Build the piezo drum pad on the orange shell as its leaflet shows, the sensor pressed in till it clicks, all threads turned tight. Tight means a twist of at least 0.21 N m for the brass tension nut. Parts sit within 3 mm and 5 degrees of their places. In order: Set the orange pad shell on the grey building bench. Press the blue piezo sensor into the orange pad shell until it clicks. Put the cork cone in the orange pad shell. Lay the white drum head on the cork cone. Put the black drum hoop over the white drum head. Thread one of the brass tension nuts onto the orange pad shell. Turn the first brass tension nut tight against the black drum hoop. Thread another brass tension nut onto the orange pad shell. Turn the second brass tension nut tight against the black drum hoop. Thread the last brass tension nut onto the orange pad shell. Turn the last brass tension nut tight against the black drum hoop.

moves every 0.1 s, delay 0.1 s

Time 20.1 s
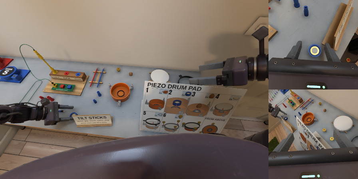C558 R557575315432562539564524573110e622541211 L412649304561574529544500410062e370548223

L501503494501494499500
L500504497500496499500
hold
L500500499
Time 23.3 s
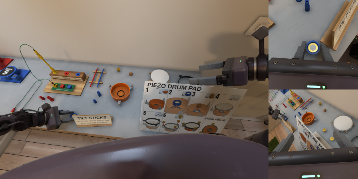C558 R557575315432562539564524573110e622541211 L412653301558573535551500414038e370546223

L501457499
L504450500
L514453506500499499500
L526462513
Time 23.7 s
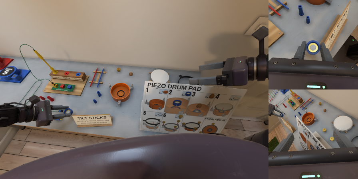C558 R557575315432562539564524573110e622541211 L413633302558573535552500415038e373528223

L536480521500499500500
L542496525500498500500
L538502523
L530501518500498500500
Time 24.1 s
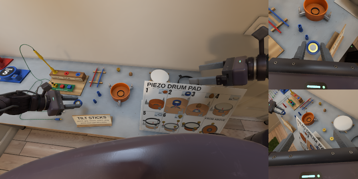C558 R557575315432562539564524573110e622541211 L431627313558573536554499416038e370539224

L526500515500498500500e499577500
L530501517500498500500e507582510
L539501522
L544502525500499500500
